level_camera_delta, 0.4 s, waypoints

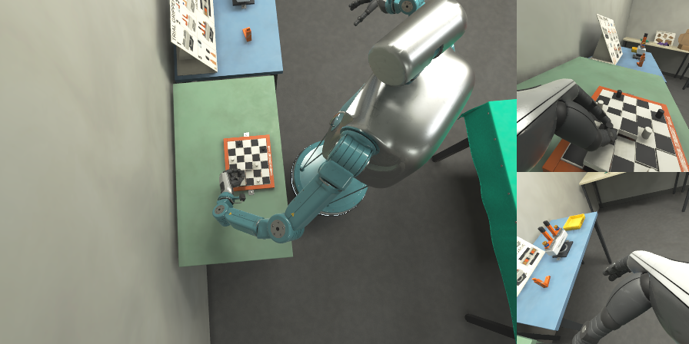R 368 1153 902, -77 59 -22, 1 35 94, 96, tips 15 -12 123, 21 106 124, 4 106 125. L -93 1347 299, 57 64 51, 66 1 -75, 3, tips 15 -33 124, 16 -57 126, 6 -44 66. Base. Camera 1399, -1 98 22, 100 1 0

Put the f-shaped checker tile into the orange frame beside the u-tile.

L500507499505497500497t500496499i500505499m500500500 B500500500
